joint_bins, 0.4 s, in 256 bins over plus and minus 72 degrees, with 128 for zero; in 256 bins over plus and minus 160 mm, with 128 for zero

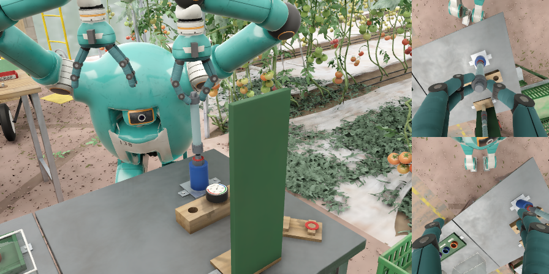R joints 158 51 -75 97 131 -103 -2, 372 -15 291, 0 0 -100, 0 100 0, 126, tips 0 -75 146, 12 74 147, -12 74 147. L joints 160 81 -92 106 -53 105 162, 426 214 262, 0 0 -100, -21 98 0, 19, tips 0 18 145, 12 -18 147, -12 -18 146. Torso joints 322. Base. Camera 1272 258 542, -91 -2 -42, -1 100 -4

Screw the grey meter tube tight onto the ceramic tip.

128 128 128 128 128 128 128 255 128 128 128 128 128 128 128 128 128 127 128 127 130 128 127 134 8 128 128 128 128 128 128 128 128 128 128 128 128 128
